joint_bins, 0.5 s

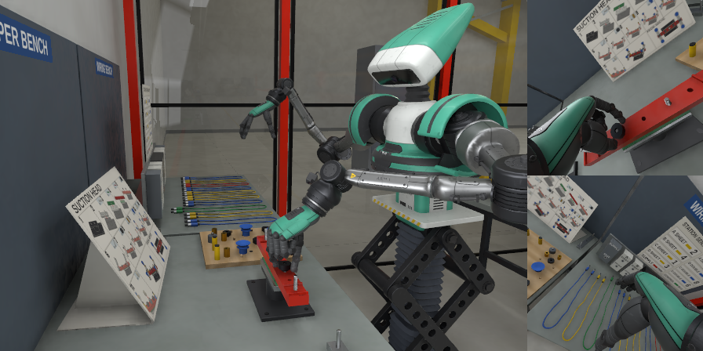R joints 13 58 40 114 67 -108 2, 377 -480 305, 0 -1 -100, 100 0 0, 96, tips 15 -12 123, 21 106 124, 4 106 125, -13 107 122, -28 104 102. L joints 62 71 -70 125 44 -66 60, 467 233 99, 1 0 -100, -100 -1 -1, 8, tips -2 -31 124, 32 -62 126, 6 -45 69, -10 -41 62, -22 -40 56. Torso joints 311. Base. Camera 687 1006 463, -21 -96 -20, -98 22 1

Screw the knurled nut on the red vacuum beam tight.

128 128 128 128 128 128 128 255 128 128 128 128 128 128 128 128 128 128 128 128 128 128 128 128 128 128 128 128 128 128 23 141 125 127 117 131 127 128 128 128 128 128 128 128 128 128 128 128 128 128
